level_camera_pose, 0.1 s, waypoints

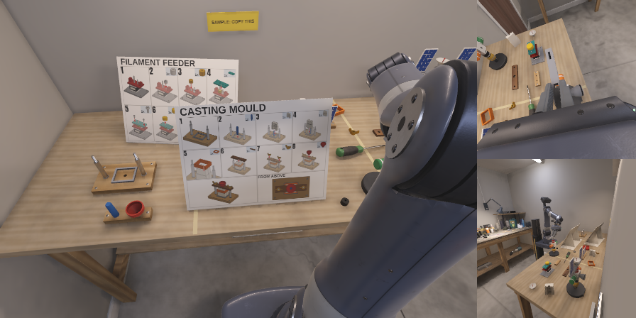R 450 379 437, 70 71 8, 10 1 -99, 15. Base. Head -5 47. Camera 1510, 0 73 68, 100 0 0
R612595359570571508510501401015 B500500500 E500500

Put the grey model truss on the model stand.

R613600359570570508511501401000 B500501500 E504499
